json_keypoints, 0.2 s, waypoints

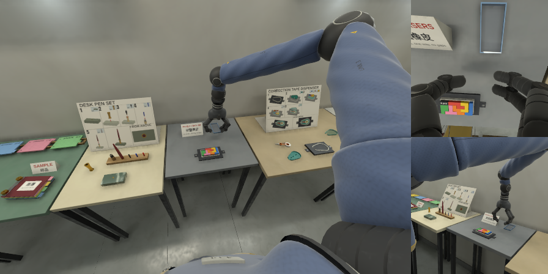R 800 -243 851, -1 0 -100, -5 -100 0, 53, tips 0 -38 162, 15 37 163, -15 37 163. Camera 138 -24 1444, 71 -16 -68, -22 -98 0
{"arm": {"points": [801.4, -243.1, 970.8, 802.3, -206.4, 850.9, 798.6, -279.0, 850.7], "thumb": [0.0, -38.5, 162.0], "index": [15.2, 36.5, 163.4], "middle": [-15.2, 36.9, 163.4]}}

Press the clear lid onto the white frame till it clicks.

{"arm": {"points": [860.2, -255.8, 966.0, 862.3, -219.6, 846.0, 858.5, -292.1, 846.1], "thumb": [0.0, -38.0, 161.4], "index": [15.2, 37.1, 163.4], "middle": [-15.2, 37.3, 163.2]}}
